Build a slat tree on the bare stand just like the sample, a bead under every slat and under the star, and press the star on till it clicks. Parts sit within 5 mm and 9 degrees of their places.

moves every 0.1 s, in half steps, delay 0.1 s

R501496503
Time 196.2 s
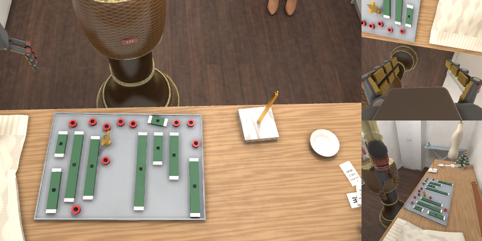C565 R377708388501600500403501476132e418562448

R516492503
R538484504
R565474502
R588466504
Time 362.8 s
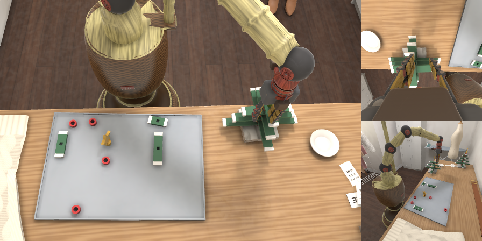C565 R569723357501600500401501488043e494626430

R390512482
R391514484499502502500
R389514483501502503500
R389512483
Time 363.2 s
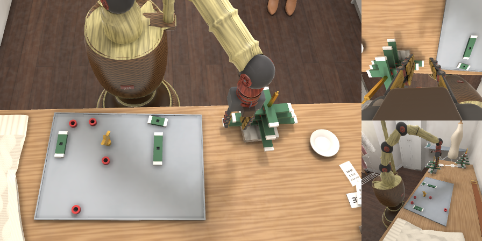C565 R546726353501600500401501490043e483621432

R389512483499502502500
R389510483499502502500
R389512483499502502500
R390512482500504500500
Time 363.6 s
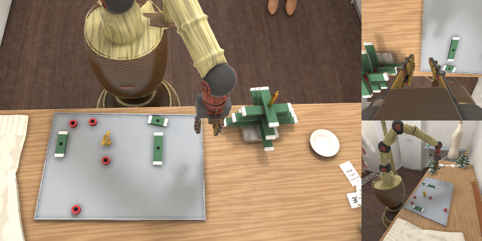C565 R523730349501600500400501491043e473618433

R390512482
R389512483
R389512483499502502500
R389512483
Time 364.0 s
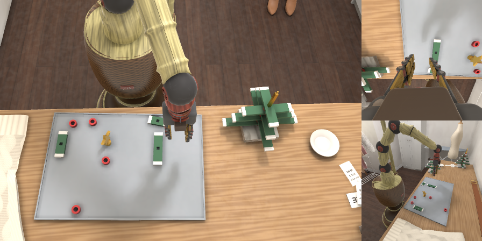C565 R501733345502600500400502493043e464617433

R389512483500502504500
R389516483500502504500
R390520482499502502500
R390522482499502502500
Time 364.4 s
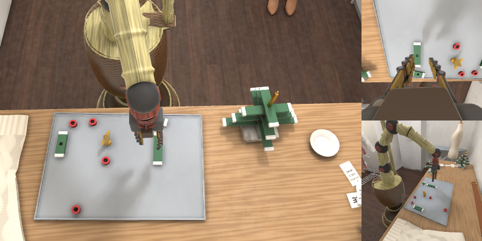C565 R478737341501600500400501495043e457617431

R392528482499502502500
R397536480499502502500
R407544483499502502500
R420552484
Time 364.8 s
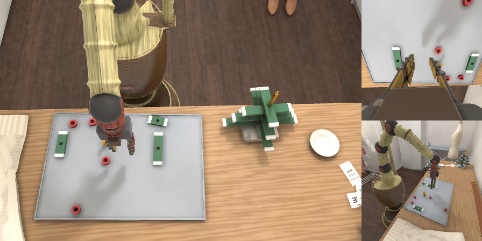C565 R456744337501600500400501496043e450620426

R438550488
R458540492
R476524494
hold
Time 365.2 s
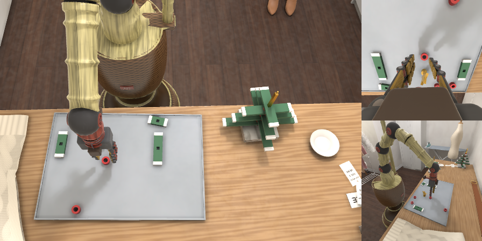C565 R444754334501600500400501496043e446624420

hold
hold
R499498502
hold
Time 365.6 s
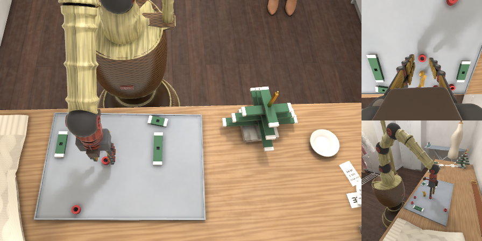C565 R444754334500600500400500496043e447624420

R499500502
Re499500482
hold
hold
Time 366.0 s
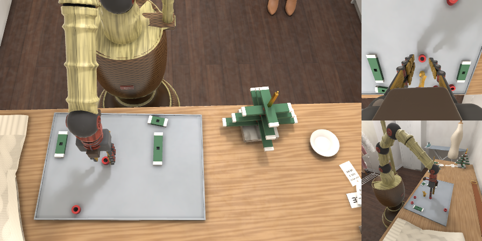C565 R444755334500600500400500496044e447624419

hold
R498512505
R496528509500502500500
R496536509
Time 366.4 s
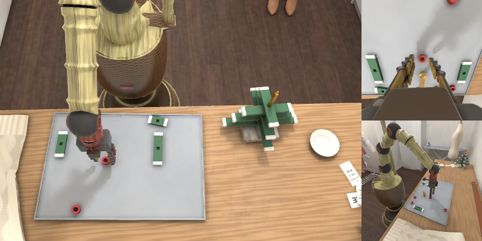C565 R444758335500600500400500497043e446625418

R498530504
R499522502
R499516502
R499508502
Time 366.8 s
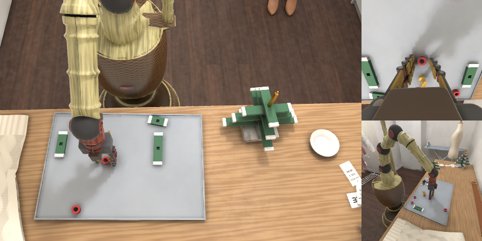C565 R444764335500600500400500497044e446627416

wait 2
R499496502500500500460
R499496502500500500460
R499498502500500500460
hold
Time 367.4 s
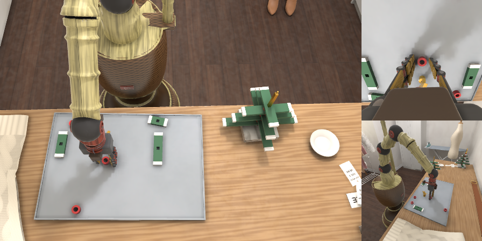C565 R444764335500600500400500497043e446627415

R499496502500500500460
R499496502500500500464
hold
hold
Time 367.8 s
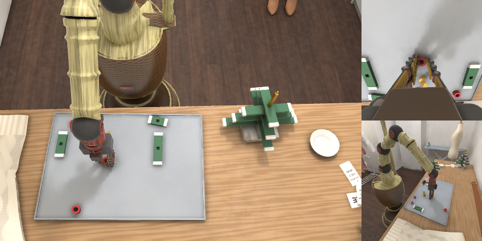C565 R444764335500600500400500497026e446627415

hold
hold
hold
hold
R501474503
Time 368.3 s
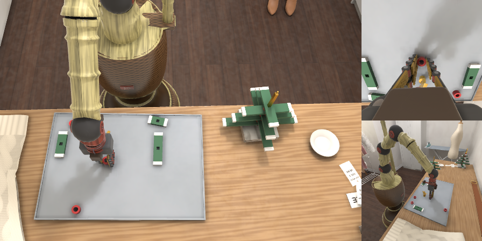C565 R444764335500600500400500497025e446627415

R506450505
R530432511498498499500
R555432520
R579434524500494500500
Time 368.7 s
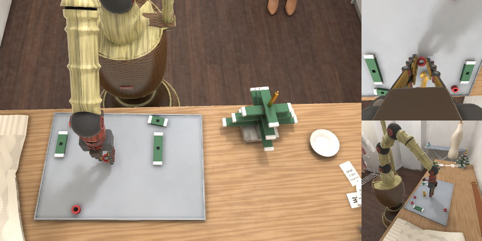C565 R448755336500600499400500496025e449622423

R592440525502488501500
R597444528503484499500
R599446529501480498500
R598448531501478498500
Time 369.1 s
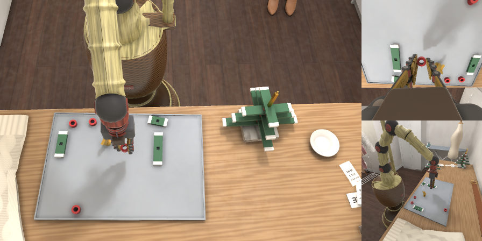C565 R467743341499600500401499488025e456617431

R598448531501476498500
R599448529501476498500
R599448529501476498500
R599448529503478499500
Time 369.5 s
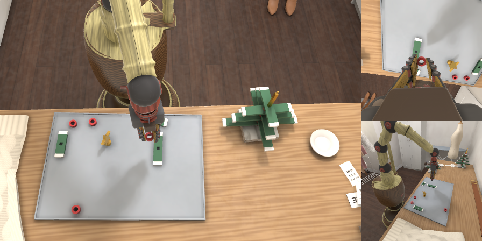C565 R488732347499600499404499471025e462614438

R598450531503478499500
R599448529501476498500
R599448529501476498500
R599448529501476498500
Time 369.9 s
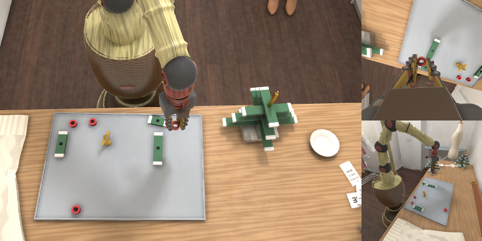C565 R509722353499600499410499456025e467613441

R599450529501476498500
R601452530501476498500
R600454531501478498500
R601456530501478498500
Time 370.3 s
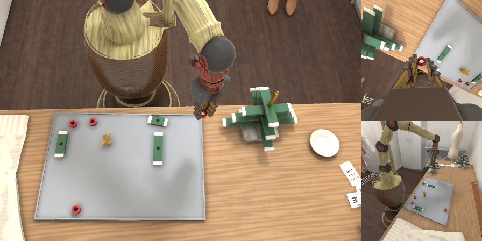C565 R530712359499600500419499441025e474613442

R603458530501478498500
R603462530501476498500
R604464533501478498500
R604468533501480498500
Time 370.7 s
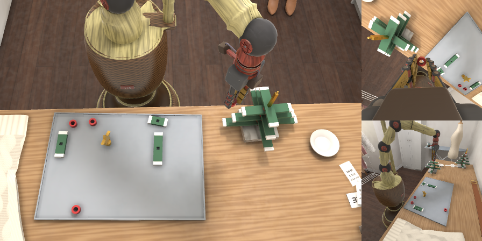C565 R552704365499600500430499429025e484616441

R604472531501484498500
R599480529499490497500
R589484526499494497500
R566490523
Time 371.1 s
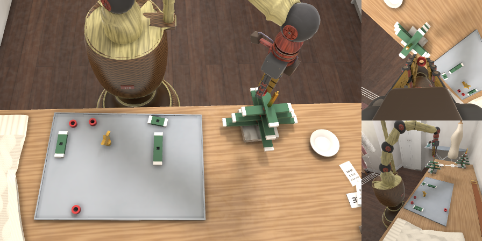C565 R574700371499600500437499422025e495621439

R545492516
R520496509
hold
hold
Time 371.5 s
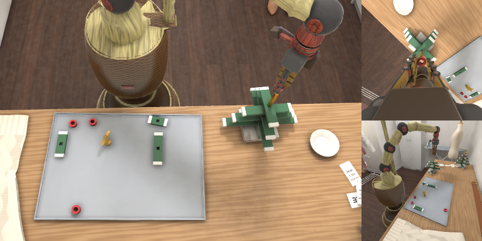C565 R583699373500600500438500422025e499623438

hold
hold
hold
R501504498
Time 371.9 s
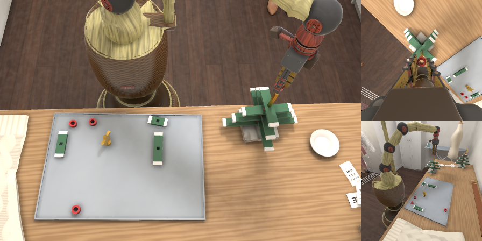C565 R583699373500600500438500422025e499623438

R502510496502500501500
R502516496
R500518500
R497518503
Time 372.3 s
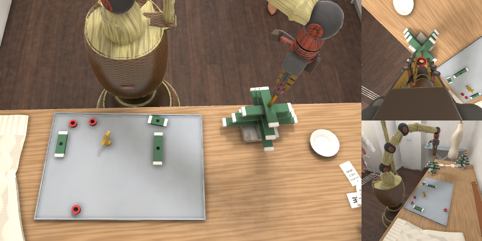C565 R583702372499600501438500422025e501625437

R496516505
R497516503
R499514502
R499508502
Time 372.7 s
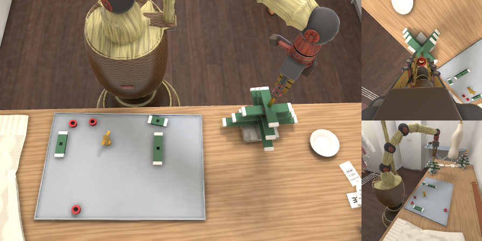C565 R583706372500600501438500422025e501625437

hold
hold
R497496503
hold
hold
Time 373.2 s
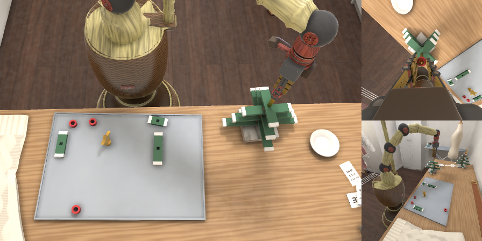C565 R583707372500600501438500422025e501625437

R497496503
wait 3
R497510503
R497526503
R497546501
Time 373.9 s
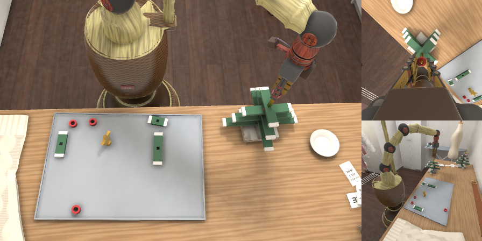C565 R583710372499600501438500422025e501625436

R499556502
R499558502
R498550504
R497536503498500499500
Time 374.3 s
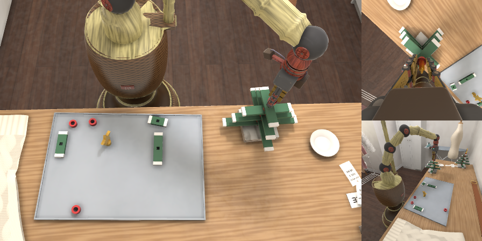C565 R583723372499600501438500422025e503628435

R497522503
R497510503
hold
hold
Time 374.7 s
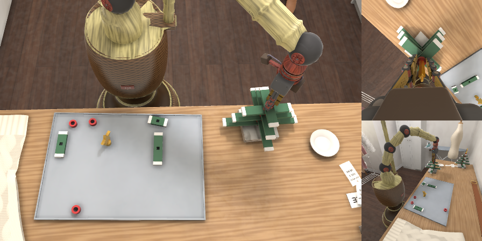C565 R583726372499600500438500422025e503628435

hold
R499496502500500500518
hold
hold
R497496503
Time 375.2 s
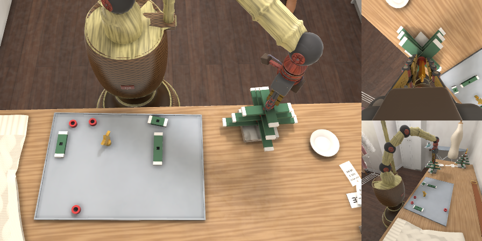C565 R583726372499600500438500422025e503628435

hold
hold
hold
hold
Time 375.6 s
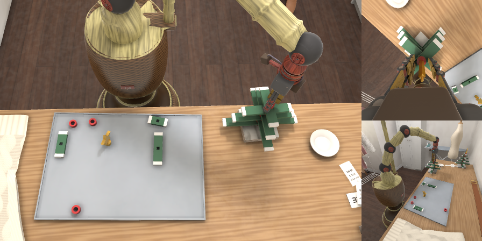C565 R583726372499600500438500422043e503628435

R494488504
R490476507
R479468517
R464468528
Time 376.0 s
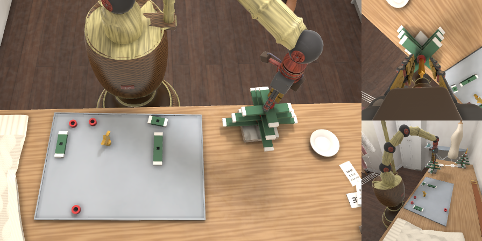C565 R581723374499600500438500422043e501626437

R441478529
R423488516
R411502498500506500500
R402512478502514501500
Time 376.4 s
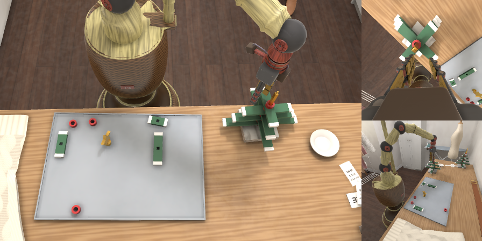C565 R567721377500600500437500423043e490619442

R401520467502524501500
R401522462499532502500
R402524465499536502500
R404522464499536502500
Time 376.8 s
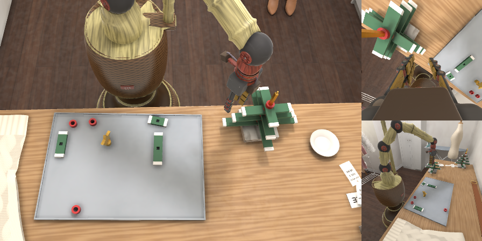C565 R547726369500600500422500437043e481617441

R403524463499536502500
R403522461499538502500
R403524463500538500500
R403526463497538501500
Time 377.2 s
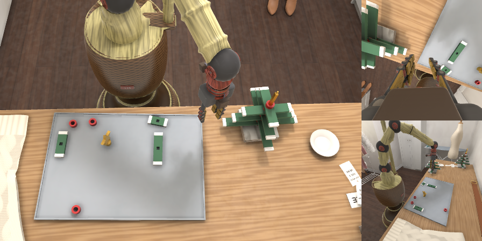C565 R527732361500600501408501461043e474616439

R404528464497536501500
R406530465499536502500
R407538467499536502500
R406546469499534502500
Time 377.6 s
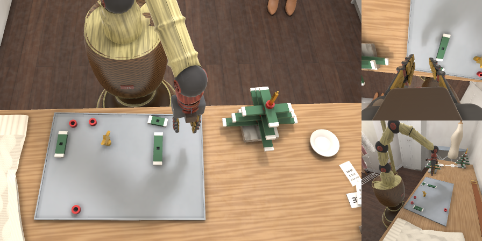C565 R507739353500600501401500486043e468617435

R414550473497528501500
R427552476497518501500
R443550486499508502500
R460540491
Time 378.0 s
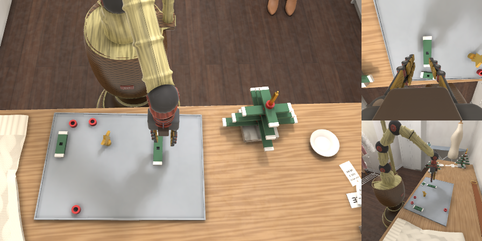C565 R492750348500600501400500501043e465620429

R476524496
hold
hold
hold
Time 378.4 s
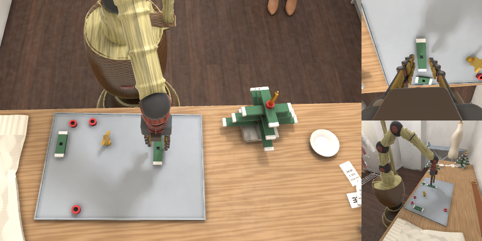C565 R489754347500600500400500501043e464621428

hold
R498516499
R498532499498502499500
R497540501
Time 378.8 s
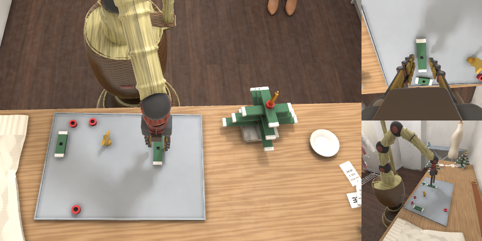C565 R489758347499600500400499501043e465623426

R497530501
R497524503
R497518503
hold
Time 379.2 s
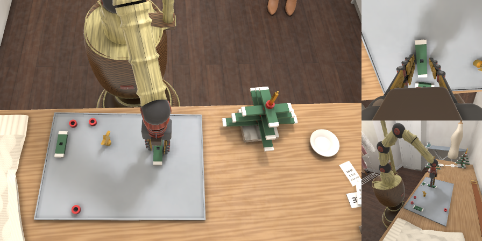C565 R489764347500600500400500502043e465625423

R499500502
hold
R499496502500500500460
R497496501500500500460
R497496501500500500460
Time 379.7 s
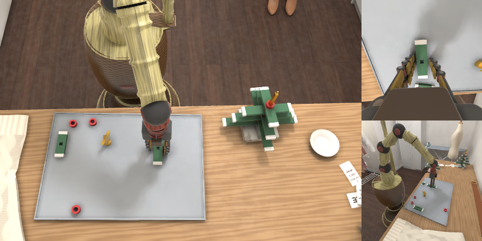C565 R489764347500600500400500502043e466625423

hold
R499496502500500500460
hold
hold
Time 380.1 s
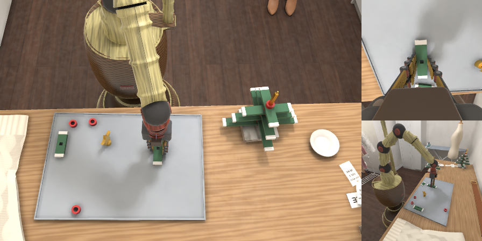C565 R489764347499600500400499502032e466625423

hold
hold
hold
R498474504
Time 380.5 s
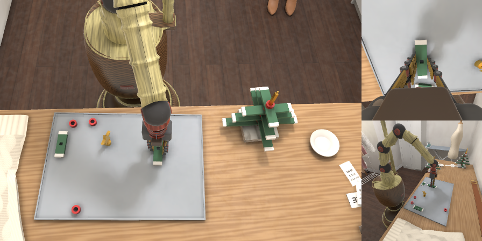C565 R489764347499600500400499502031e466625423

R502448505
R516420507498496499500
R532410512500490500500
R548408515500480500500
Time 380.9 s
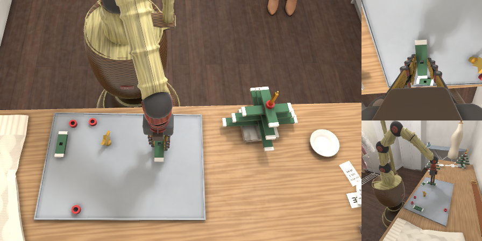C565 R493750348500600499400500498031e465620430

R558420517503470499500
R559436520503464499500
R557446519500462500500
R554450517500462500500
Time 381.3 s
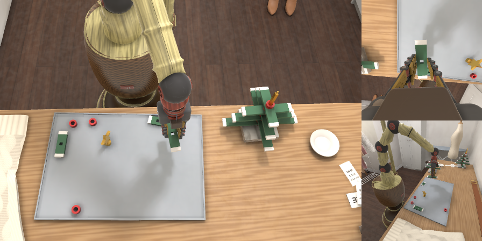C565 R505737351500600499403499474031e467616436

R554450517501464498500
R555452518501462498500
R555452518501462498500
R555450518500462500500
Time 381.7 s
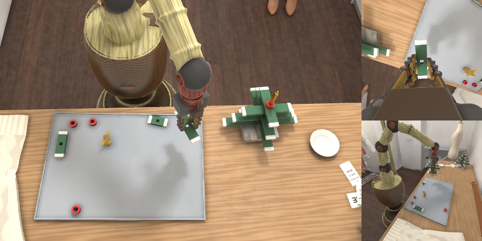C565 R517727355500600499414500449031e470615440

R555452518500464500500
R555450518500462500500
R554452517501462498500
R554452517501462498500
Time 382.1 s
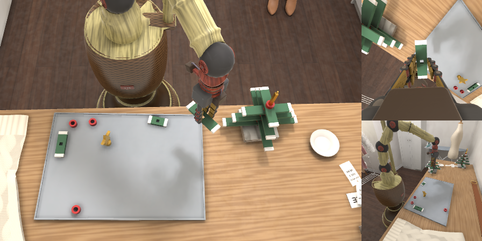C565 R529717358500600499431499428031e473614442

R555454518501464498500
R555452518500464500500
R557454519500462500500
R557454519500462500500
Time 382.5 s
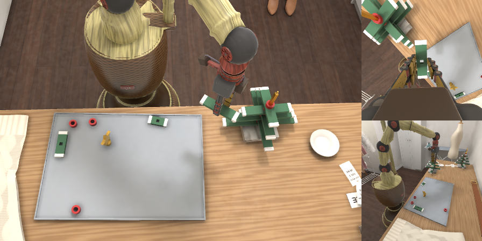C565 R541708361500600499453499412031e477614442

R557458519501462498500
R557458519501462498500
R559460520501462498500
R561462521498462499500
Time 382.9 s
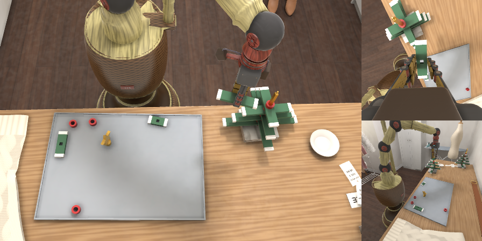C565 R554700365501600500479500402031e482615442

R565464522500464500500
R573468524500464500500
R583476526501466498500
R583494526501476498500
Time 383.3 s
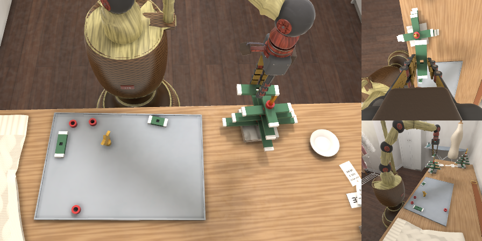C565 R569694369500600500505500400031e491618440

R573510524501488498500
R554520517499496497500
R534520513
R514510508
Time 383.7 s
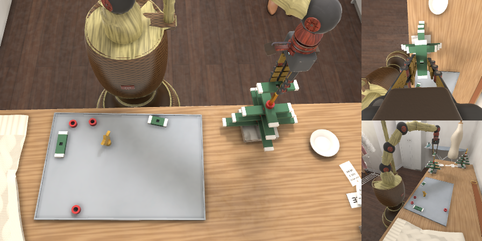C565 R582698373501600500511500401031e498623438

hold
hold
hold
R500506500
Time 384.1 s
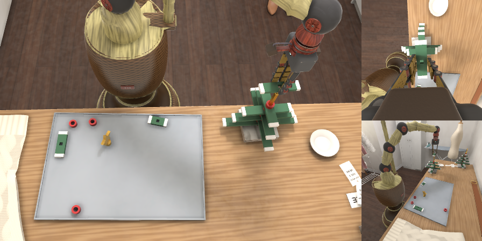C565 R583698373501600500511499401031e498623438

R503514499501500503500
R503520499
R500518500
R497516501
